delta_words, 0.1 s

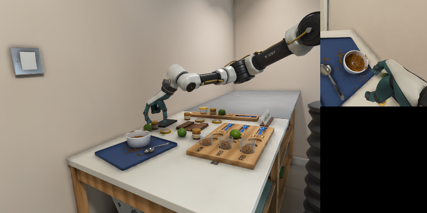R -32 224 860, 1 100 0, -94 1 35, 57, tips 14 11 125, 24 83 125, 6 83 126, -10 40 66, -21 39 60. Base. Camera 316, -1 18 98, 100 7 0

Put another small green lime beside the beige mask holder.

R left 23 down 1 away 54 tipaway 0 open 1t500500500i500500500m500500500r500500500l500501499 B500500500
